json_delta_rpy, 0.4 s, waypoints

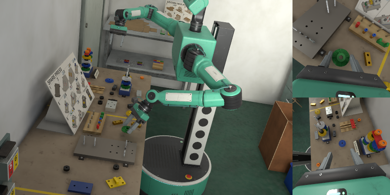R 525 -148 1033, 7 57 -82, 99 -12 0, 60. L 405 566 846, 53 20 -82, 35 -94 0, 58. Base. Camera 488 2007 1771, -9 -89 -46, -99 3 15

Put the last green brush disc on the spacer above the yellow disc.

{"right": {"position": {"x": 0.4, "y": -0.3, "z": -0.3}}, "left": {"position": {"x": 53.0, "y": -117.7, "z": 66.5}, "rotation": {"roll": 0.2, "pitch": 0.1, "yaw": -22.3}, "grip": 0.43}, "base": {"forward": 0.0, "left": 0.2, "turn_left": 0.0}}
